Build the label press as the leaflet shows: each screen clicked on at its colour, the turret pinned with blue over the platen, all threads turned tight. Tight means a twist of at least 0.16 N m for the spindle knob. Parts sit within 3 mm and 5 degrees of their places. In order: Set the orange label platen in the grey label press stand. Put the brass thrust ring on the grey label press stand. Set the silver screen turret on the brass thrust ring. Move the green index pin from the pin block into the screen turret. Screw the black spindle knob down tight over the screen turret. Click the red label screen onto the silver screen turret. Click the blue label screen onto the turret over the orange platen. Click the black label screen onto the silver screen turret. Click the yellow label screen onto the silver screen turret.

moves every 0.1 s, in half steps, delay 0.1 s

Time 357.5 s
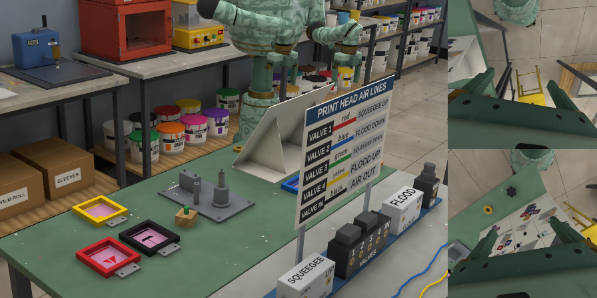C523 R554644757499600500586501552110e485570754 L625650794500600500586500551110e604610862

hold
L501496498
L505486487496502499500e512498496
L512468468489502496500e531494490
L520448450482504496500e550488484
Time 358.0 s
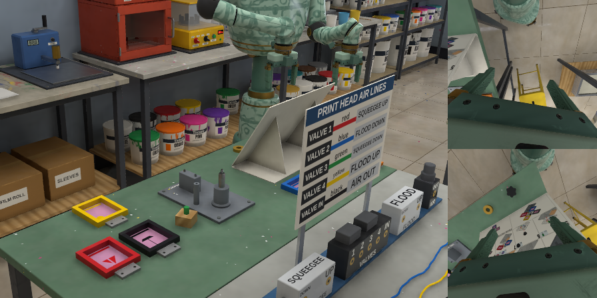C523 R554644757499600500586501552110e485570753 L626648792501600498587500550110e605610861

L525428439479506494500e568482476
L527410431475508493500e585472471
L525396432475512493500e598458470
R499498502 L521388442477512494500e611442470
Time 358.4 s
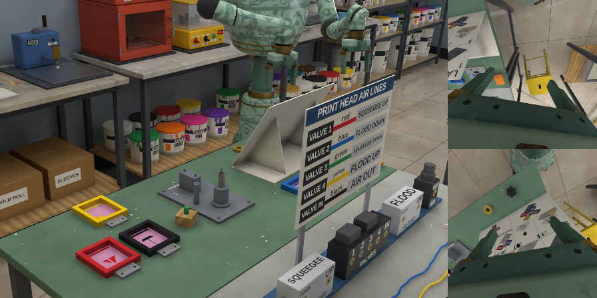C523 R554644757499600500586501552110e485570753 L631632778505598481589504545110e619606857

L520386456481512493500e618426473
L521388478487512495500e620410480
L523398500494508498500e616398491
L528410523503502499500e609388504
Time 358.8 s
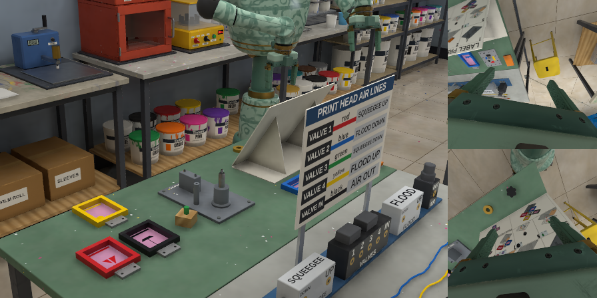C523 R554644757499600500586501552110e485570754 L636608771508595469593504537110e644591851

L535420545511494500500e602378518
L539432563516488504500e586380532
L544440578519482505500e573384546
L542448588521476508500e559390555
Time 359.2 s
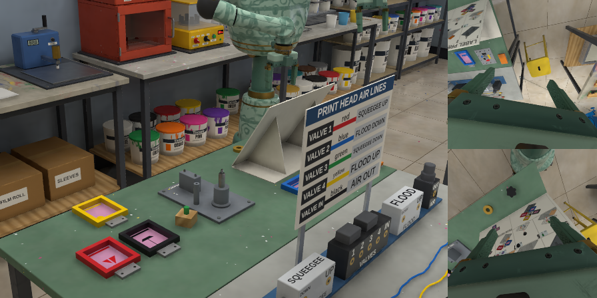C523 R554644757499600500586501552110e485570753 L644592781510597478590501543110e665566854

L537454590520472509500e544406561
L530458588519470511500e533416561
L521466578517470513500e523434560
L515472565513474511500e514450550
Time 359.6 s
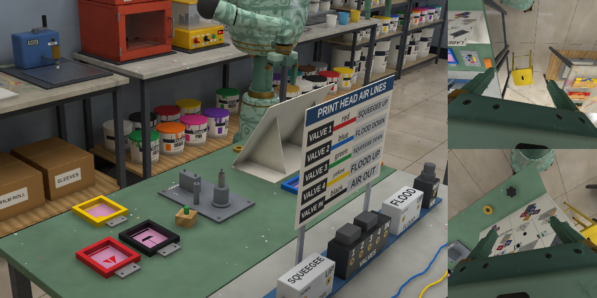C523 R554644757499600500586501552110e485570754 L652582800506600493579499561110e675545867

L509480550511480510500e508464537
L504486536508486507500e505478527
L501492520505492504500e504488518
hold
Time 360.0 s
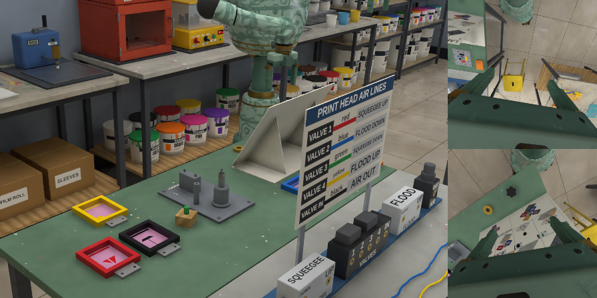C523 R554644757499600500586501552110e485569754 L653578810501600499570500571110e678537876

hold
hold
hold
hold
B498496500
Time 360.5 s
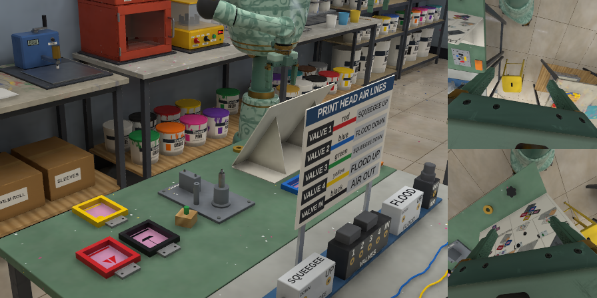C523 R554644757499600500586501552110e485570753 L654578810500600500570500572110e678536877

B496489500
L496498501500500500500 B493482500
L490496498 B491476500
B488471500
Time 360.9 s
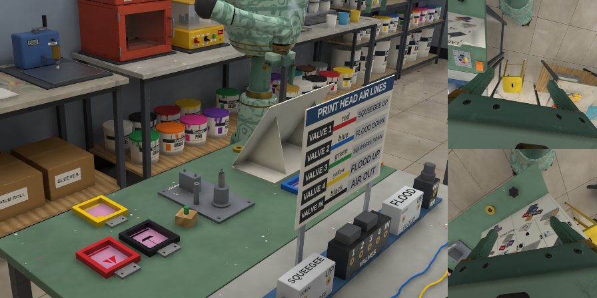C523 R550644756499600500586501552110e481570753 L650578809500600500570500572110e673536876

B487467500
B485463500
B484460500
B483458500
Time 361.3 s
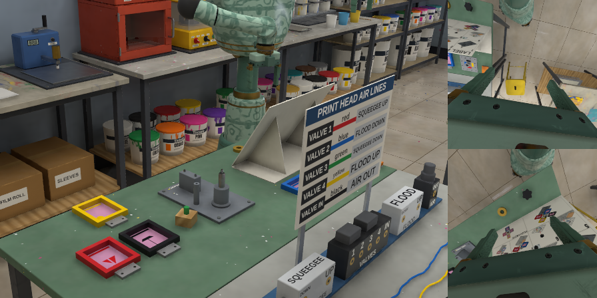C523 R534644754499600500586501552110e465570750 L634578807500600500570500572110e658536874

B484458500
B484459499
B485460500
B486463500
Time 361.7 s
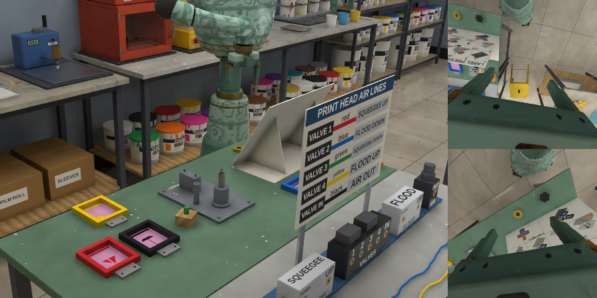C523 R514644750499600500586500552110e446570747 L614578803500600500570500572110e639536870

B487467500
B489473500
B491478500
B493484500
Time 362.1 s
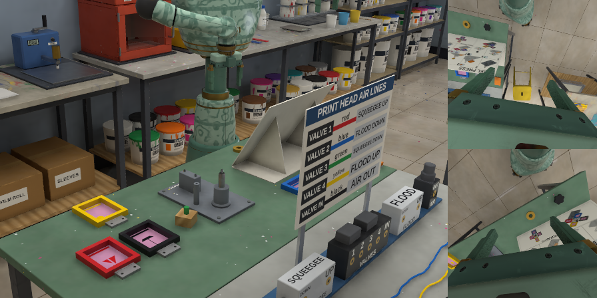C523 R499644748499600500586500552110e431570744 L599578801500600500570500572110e624536868

B496490500
B499495499
B503494496
B508487491
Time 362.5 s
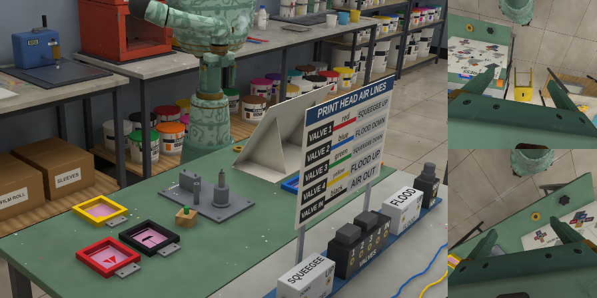C523 R494644747499600500586500552110e425570744 L594578800500600500570500572110e618536867

B513479485
B517471480
B520465476
B522460473
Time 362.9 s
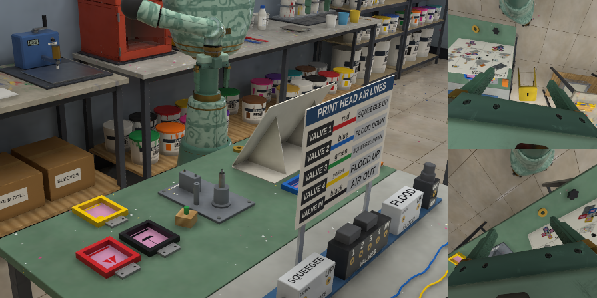C523 R486644738499600500588501548110e416570737 L588578787500600500573500569110e614536853

B524457471
B525456470
B525457470
B523459471
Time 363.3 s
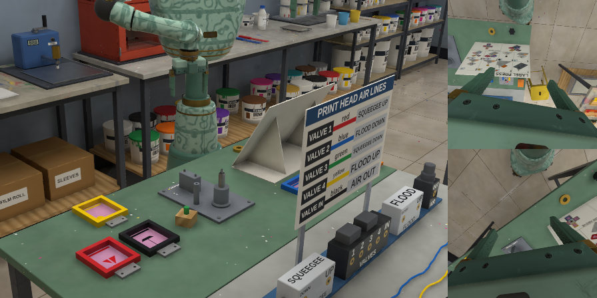C523 R465644720499600500592501540110e396570726 L571578760500600500578500562110e603536823

B522461473
B519467477
B516472481
B511481487
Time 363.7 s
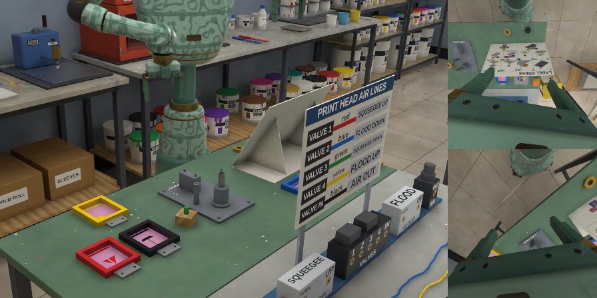C523 R444644705499600501595500532110e376570717 L553578736500600500583500555110e591536797

B506489492
B503496497
B503500498
B506501497
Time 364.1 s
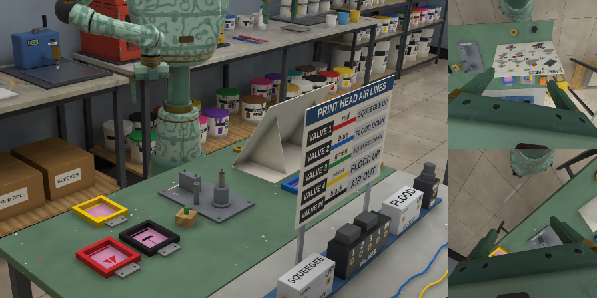C523 R437644701499600501595500530110e370570714 L546578729500600500585500553110e586536788

R500500498 B510500494
B514500492
B518500489
B521500488
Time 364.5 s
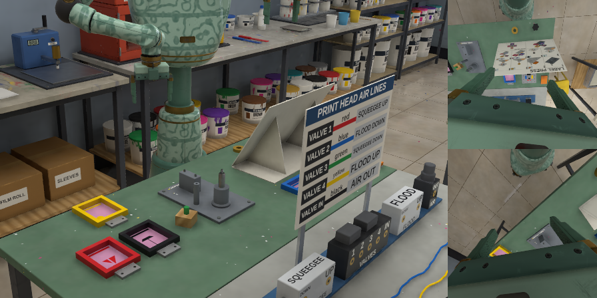C523 R437644698499600500596501528110e370570712 L547578724500600500586500552110e588536783

B523500487
B524501485
B526501484
B527500484
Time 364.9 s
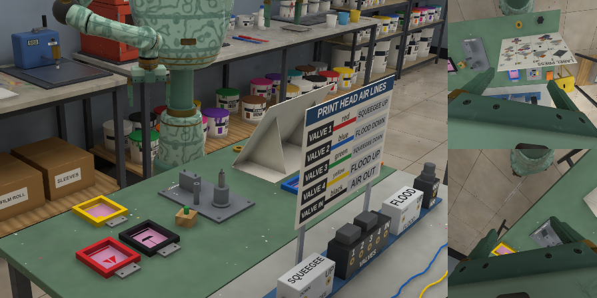C523 R436644689499600500597501524110e369570706 L547578711500600500588500548110e590536768

B528500484
B527500484
B526500484
B525500485
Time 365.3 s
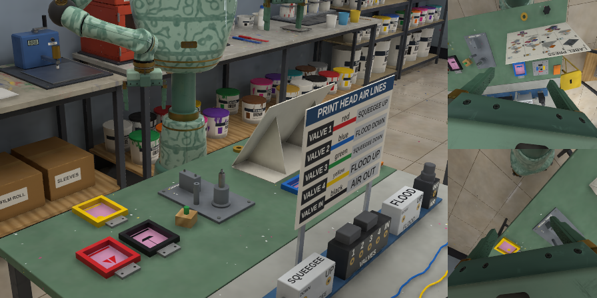C523 R434644678499600501598501520110e368570699 L546578694500600500590500544110e591536750

B524501486
B521501488
B518500489
B515500491
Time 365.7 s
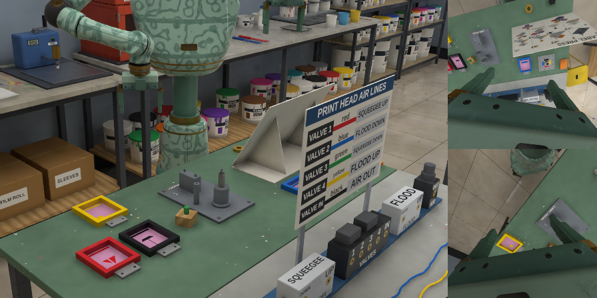C523 R432644670499600501599501515110e367570693 L544578681500600500592500540110e592536734

B512500493
B508500495
B504500498
hold
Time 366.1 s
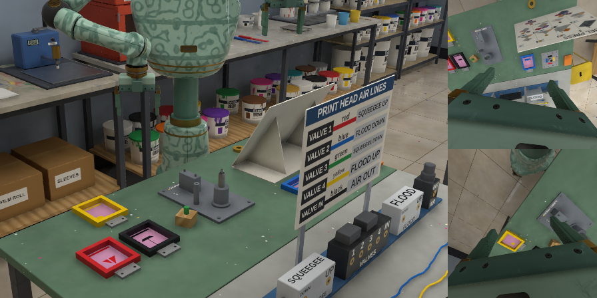C523 R430644665499600501599501513110e366570690 L543578674500600500593500538110e592536726

hold
hold
hold
hold
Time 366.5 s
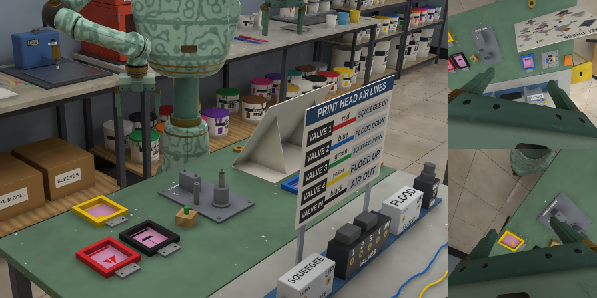C523 R430644665499600501599501513110e366570689 L543578674500600500593500538110e592536725

R500500500
R500506502e500500496 L500506502e500500500
R500516502e501504490 L500516502e502504502
R500528500e501512490 L500528500e502514502
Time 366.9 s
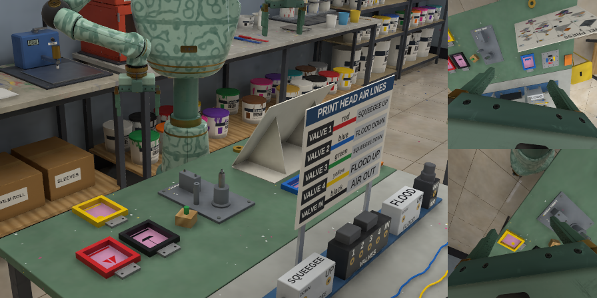C523 R430645665499600501599501513110e366570689 L543579674500600500593500538110e592536726

R500538500e503520490 L500538500e502524502
R500546500e504528492 L500548500e502532502
R500550500e504534494 L500550500e502534502
R500544500e502532494 L500544502e500534500
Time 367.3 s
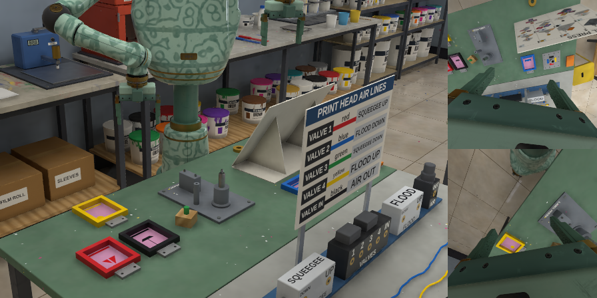C523 R430653665499600501599501513110e367574687 L543587674500600500592500538110e592541726

R500538502e502532494 L500538502e500534500
R500536502e500532494 L500536500e500534500
R500540500e500534494 L500540500e500536500
R500544500e500536494 L500544502e500538500
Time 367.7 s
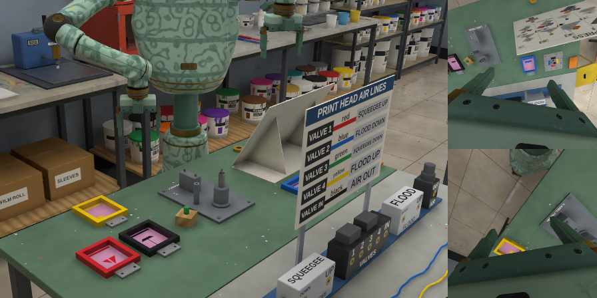C523 R430662665499600501599501513110e367581686 L543597674500600500593500538110e593549726

R500544500e500538494 L500544502e500540500
R500542500e500538494 L500542500e500540498
R500544500e500538494 L498544500e500540498
R498546502e502538494 L498544500e502540498
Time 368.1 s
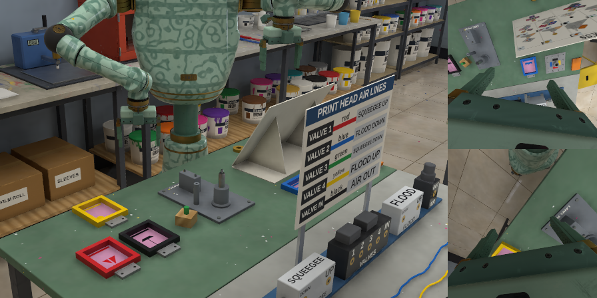C523 R430672665499600501599501513110e367590684 L543606674500600500592500538110e593557726

R500540502e500536494 L500540502e502538498
R500540500e500538494 L500542502e502540500
R500542500e500538494 L500542500e502540498
R500540500e502534492 L500540500e502538498
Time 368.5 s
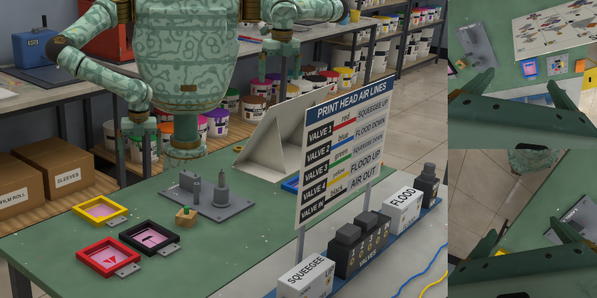C523 R430682665499600501599501513110e367598683 L543616674500600500592500538110e593566726

R500536500e502530492 L500536502e502534498
R500530502e500526492 L500528502e502528498
R498520502e498518492 L500518502e500520498
Re500504494 L498508502
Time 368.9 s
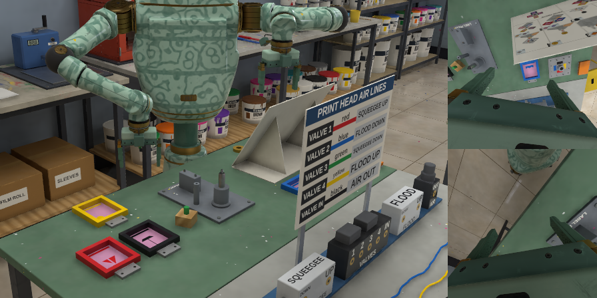C523 R430690665499600501599501513110e368605681 L543624674500600500592500538110e594574725

R500500500
hold
hold
hold
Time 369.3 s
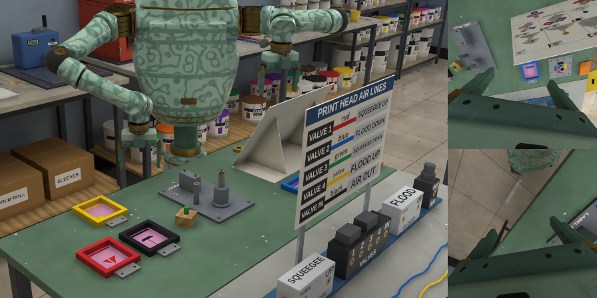C523 R430691665499600501599501513110e367605680 L543625674500600500592500538110e594575725

R474492508500516500488 L530514498500496500491
R449484517500536500477 L562530498500494500481
R429478524500550500500 L586544501500490500500
R417476527498556500488 L602552502500488500491
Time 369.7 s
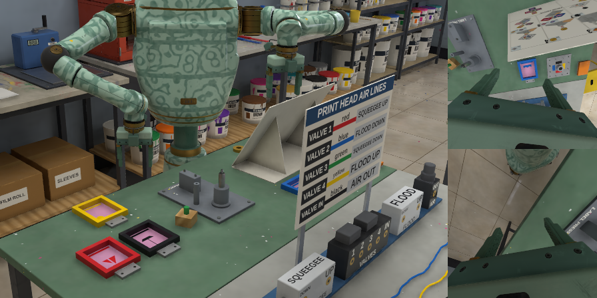C523 R425689666499600501600501500087e362604683 L549628673500600500592500540091e596577729

R423478525498554498500 L610556503500488500500
R437482520500544500493 L611556507500488498500
R453486515502532500500 L611558511500486498500
R469490510500522500500 L609558515498486498500
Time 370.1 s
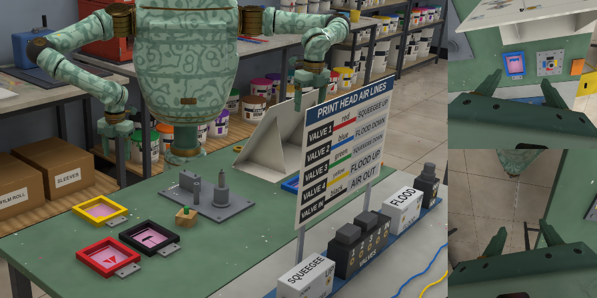C523 R409684672500600500593500462068e347601695 L572640674500600501588500548082e600583741

R484496505500512500500 L608556521498488498500
L604556528500488498497
L602560534500486500500
L599558542500486500500
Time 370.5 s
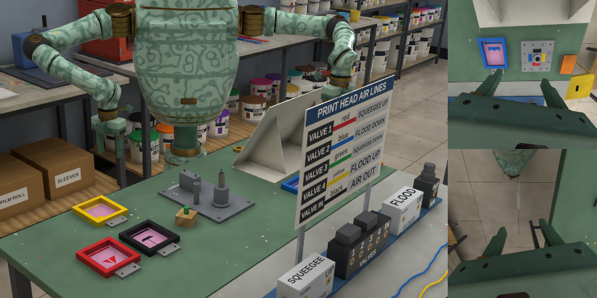C523 R405683673500600500588500452068e344599699 L596653679500600500582500557079e602586750

L597558552500488498500
L592558563498488498500
L584556569498486498500
L582556571500486500500
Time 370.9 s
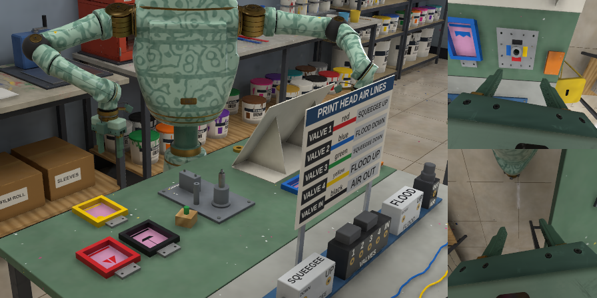C523 R405683673500600500588500453068e344599699 L617666690499600500577500564079e603587757

L574566566500488500500
L564574558500488498500
L547576543500490498500
L528574524500492500500
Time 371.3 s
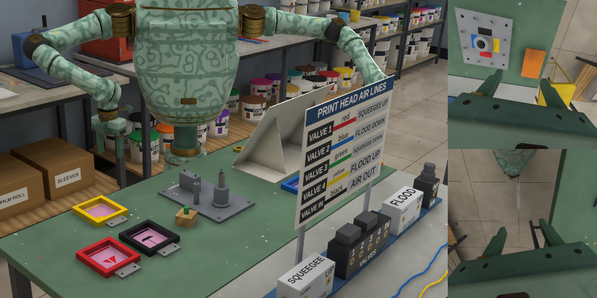C523 R405683673500600500588500453068e344599699 L633680704500600500570500572079e603590759

L513562511500494500500
L502542502
L498520500
hold
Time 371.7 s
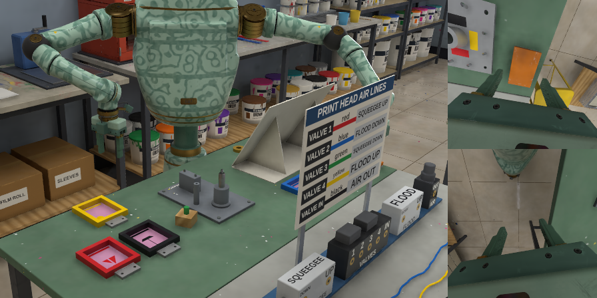C523 R405683673500600500588500453068e344599699 L637693708500600500567500575079e602595754

hold
L500500500
hold
hold
hold
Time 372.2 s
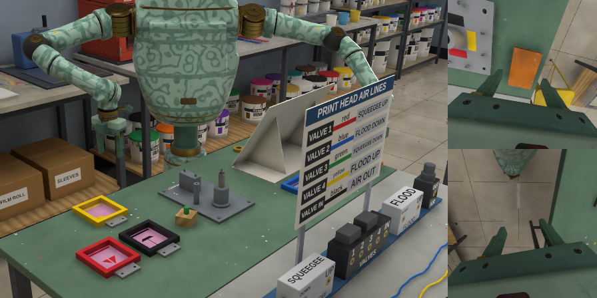C523 R405683673500600500588500453068e344599699 L637694708500600500567500575079e601596753

L494518504e498502494
L491538509e495508486
L494538506
L498528504
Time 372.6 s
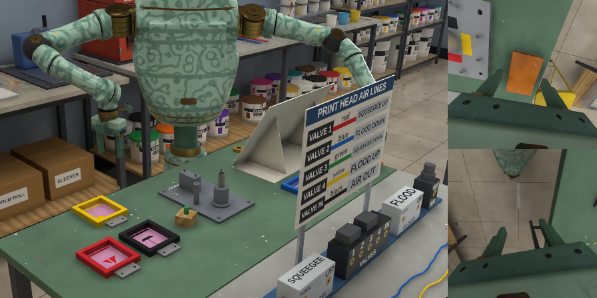C523 R405683673500600500588500453068e344600699 L636699709500600500567500575079e601597752

L500516502
hold
hold
L500498500500500498460
